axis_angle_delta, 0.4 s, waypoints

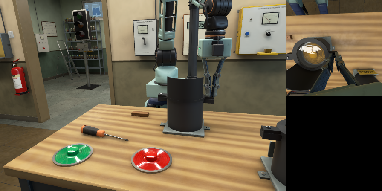R 391 251 154, 0 0 -100, -29 96 0, 8. Camera 1094 252 341, -90 -34 -28, -34 94 -4

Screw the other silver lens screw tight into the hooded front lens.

position: 0.0 -0.1 0.0; rotation: 0.03 0.00 -1.00 1.7; gripper: 0.0
